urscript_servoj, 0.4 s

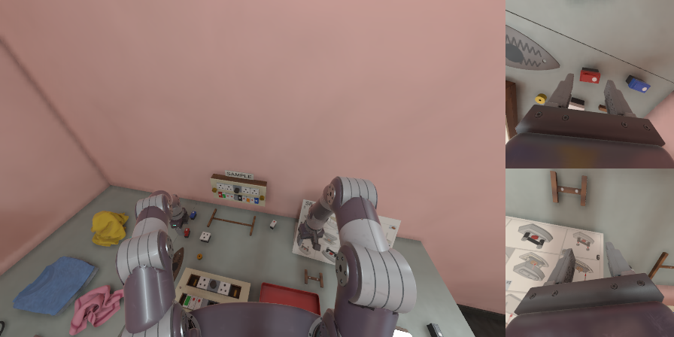R joints 9 31 40 89 3 21 -17, 428 -240 141, 0 2 -100, -10 99 2, 58. L joints 24 65 25 50 0 40 -114, 526 392 75, 1 0 -100, 100 0 1, 58. Torso joints 827. Base. Camera 30 3 914, 77 2 -64, 2 -100 0
servoj([0.1509, 0.5399, 0.6919, 1.5521, 0.0443, 0.3601, -0.2949]) # right
rq_move(99) # right
servoj([0.4134, 1.1268, 0.4445, 0.8672, 0.0035, 0.6912, -1.9837]) # left
rq_move(98) # left
set_torso([0.827])
set_base([0.000, 0.000, 0.0000])

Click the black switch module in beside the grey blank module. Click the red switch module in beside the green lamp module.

servoj([0.4601, 0.6206, 0.6271, 1.4434, 0.0070, 0.4509, -0.1662]) # right
servoj([0.4131, 1.1252, 0.4454, 0.8685, 0.0028, 0.6904, -1.9828]) # left
set_base([0.000, 0.000, -0.0001])
